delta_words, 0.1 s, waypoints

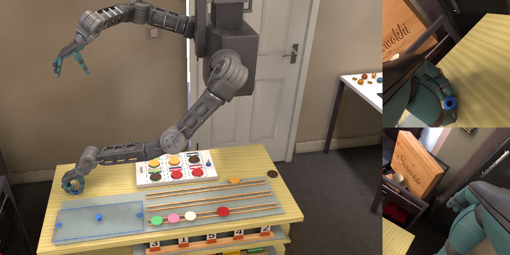R -491 607 1372, 0 100 0, -99 0 -16, 96, tips 15 -12 123, 21 106 124, 4 106 125, -13 107 122. L -510 1078 1181, 1 100 -1, 99 -1 -11, 24, tips 15 -27 124, 24 -66 126, 6 -66 126, -10 -40 66. Base. Camera 1095, 0 54 84, 100 1 0

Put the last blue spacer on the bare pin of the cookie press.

R right 0 L down 2 away 1 cw 1 close 2t501497499i500500500m500500500r500500500 B500500500
